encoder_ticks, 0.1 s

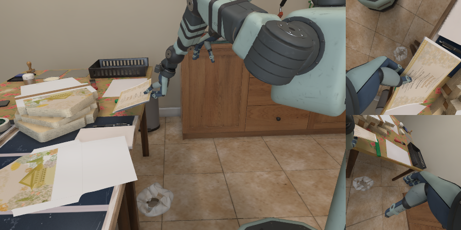R joints 147 10 16 108 19 -3 -4, 560 -174 892, 0 0 -100, 100 0 0, 81, tips 13 -10 103, 18 89 104, 3 90 105, -11 90 102. L joints 116 -18 20 70 31 -18 -140, 642 80 785, 80 44 -41, 29 31 90, 0, tips 13 -32 105, 18 -43 106, 4 -41 106, -11 -38 103. Torso joints 603. Camera -147 719 1143, 65 -64 -41, -71 -70 -3
3720,2158,2236,3276,2262,2018,1999,81,13,-10,103,18,89,104,3,90,105,-11,90,102,3367,1839,2275,2844,2406,1840,452,0,13,-32,105,18,-43,106,4,-41,106,-11,-38,103,603

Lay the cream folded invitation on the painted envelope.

3719,2158,2236,3275,2262,2018,1999,81,13,-10,103,18,89,104,3,90,105,-11,90,102,3376,1837,2276,2847,2407,1833,454,0,15,-50,98,17,-32,102,4,-36,103,-11,-39,102,603
